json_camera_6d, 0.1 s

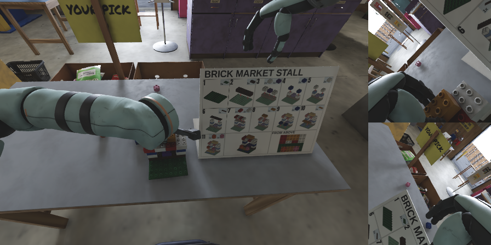R 166 -157 330, -1 64 76, -49 -67 56, 52, tips 13 7 104, 18 71 105, 3 71 105. L -57 34 440, -1 63 77, 14 77 -63, 25, tips 12 -19 104, 18 -56 105, 4 -56 105. Base. Camera 1271, 2 -64 -77
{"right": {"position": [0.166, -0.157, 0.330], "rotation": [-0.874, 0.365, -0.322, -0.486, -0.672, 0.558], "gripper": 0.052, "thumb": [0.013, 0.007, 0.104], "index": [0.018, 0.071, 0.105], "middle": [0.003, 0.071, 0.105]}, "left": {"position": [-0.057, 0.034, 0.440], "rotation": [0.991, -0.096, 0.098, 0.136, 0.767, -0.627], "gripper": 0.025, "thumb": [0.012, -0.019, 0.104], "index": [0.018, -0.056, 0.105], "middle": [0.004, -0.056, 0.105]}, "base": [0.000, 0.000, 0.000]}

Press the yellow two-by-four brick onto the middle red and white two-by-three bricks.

{"right": {"position": [0.166, -0.157, 0.331], "rotation": [-0.874, 0.364, -0.323, -0.486, -0.671, 0.559], "gripper": 0.052, "thumb": [0.013, 0.008, 0.104], "index": [0.018, 0.071, 0.105], "middle": [0.003, 0.071, 0.105]}, "left": {"position": [-0.057, 0.042, 0.450], "rotation": [0.991, -0.094, 0.096, 0.134, 0.763, -0.632], "gripper": 0.010, "thumb": [0.016, -0.060, 0.084], "index": [0.017, -0.030, 0.093], "middle": [0.004, -0.040, 0.098]}, "base": [0.000, 0.000, 0.000]}
